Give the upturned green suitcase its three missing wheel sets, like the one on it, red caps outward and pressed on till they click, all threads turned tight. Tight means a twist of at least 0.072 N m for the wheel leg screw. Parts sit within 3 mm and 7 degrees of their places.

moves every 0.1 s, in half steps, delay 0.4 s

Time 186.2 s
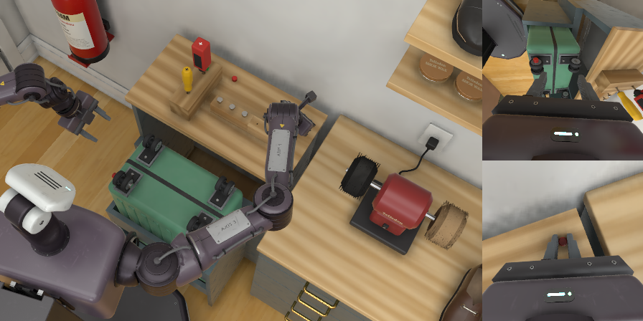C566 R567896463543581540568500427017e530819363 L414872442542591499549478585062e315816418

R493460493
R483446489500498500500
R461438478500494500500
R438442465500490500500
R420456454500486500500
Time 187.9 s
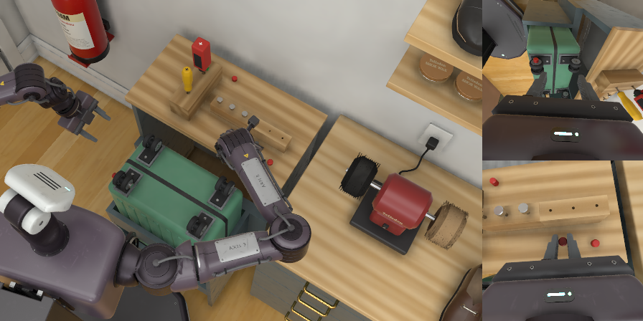C566 R522891439532581550584500446017e539817342 L414872441542591499549478585062e315816418

hold
R499504499
R499510499
R497514500499498499500
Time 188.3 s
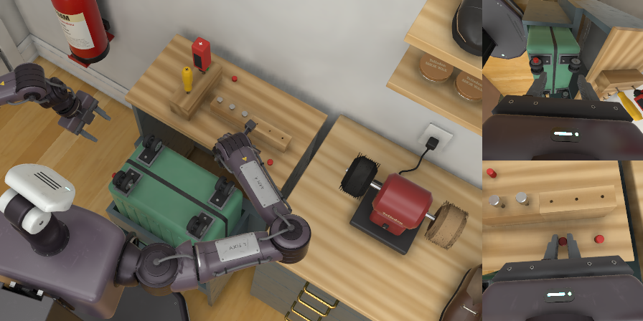C566 R522892439532581550584500446017e539817342 L414872441542591499549478585062e315816418

R497514500
R499508499
hold
hold
R499500499500500500517
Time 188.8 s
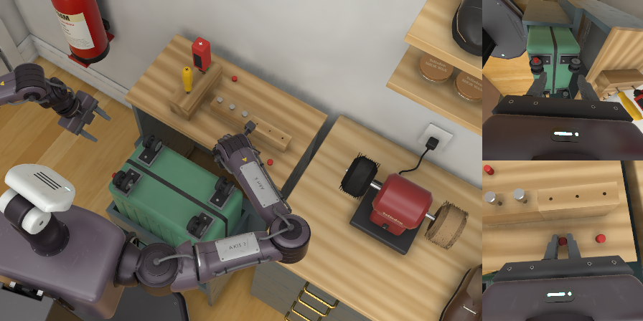C566 R521895439532581549585499447017e539818343 L414872441542591499549478585062e315816418

hold
hold
hold
hold
hold
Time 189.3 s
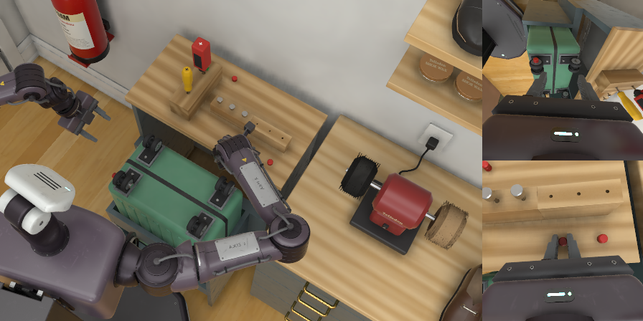C566 R521896439532581549585499447017e539818343 L414872441542591499549478585062e315816418

R499494499
R499484499
R497466506501498501500
R495446517501492501500
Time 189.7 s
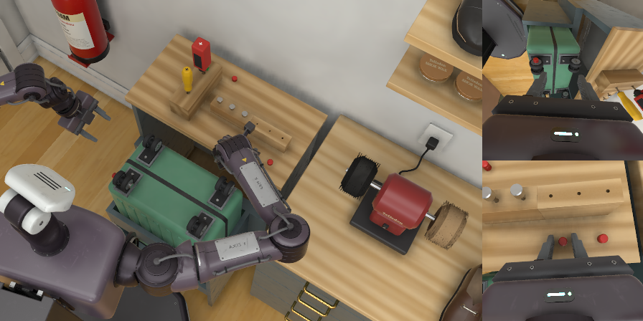C566 R521896439532581549585499447034e539818343 L414872441542591499549478585062e315816418

R493432540500484500500
R487422567499476501500
R483426587500470503500
R482438597503464503500e481476553
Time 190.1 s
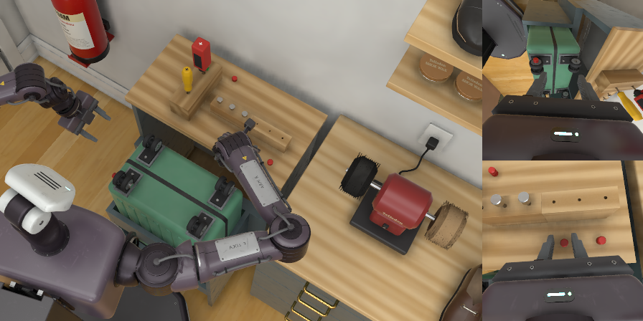C566 R521889441530581551586500449034e539816343 L414872441542591499549478585062e315816418

R482456600504462501500
R480474601506462500500
R480496601508464500500
R480516601511464500500
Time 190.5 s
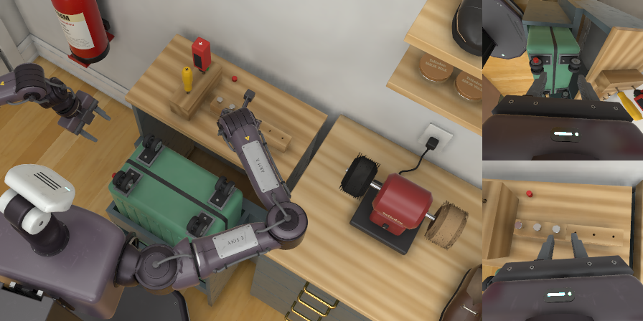C566 R518874459516581556595502470034e536811352 L414872442542591499549478585062e315816418

R483538598513464498500
R483558596513466498500
R487566580513472498500
R488562557510480498500
